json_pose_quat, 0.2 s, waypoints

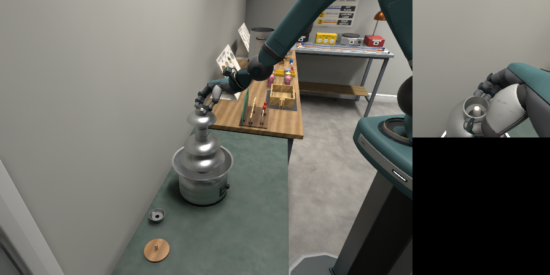R 558 -303 379, 59 17 -79, 27 -96 0, 37, tips 15 21 124, 24 73 125, 6 73 125. Base. Camera 653 494 785, -11 -83 -55, -99 14 -1
{"arm": {"position": [0.558, -0.303, 0.379], "rotation": [0.046, -0.937, -0.130, -0.322], "gripper": 0.037, "thumb": [0.015, 0.021, 0.124], "index": [0.024, 0.073, 0.125], "middle": [0.006, 0.073, 0.125]}, "base": [0.000, 0.000, 0.000]}

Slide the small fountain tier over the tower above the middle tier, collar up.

{"arm": {"position": [0.557, -0.303, 0.362], "rotation": [0.045, -0.934, -0.128, -0.330], "gripper": 0.022, "thumb": [0.017, 0.049, 0.116], "index": [0.022, 0.059, 0.122], "middle": [0.005, 0.060, 0.121]}, "base": [0.000, 0.000, 0.001]}
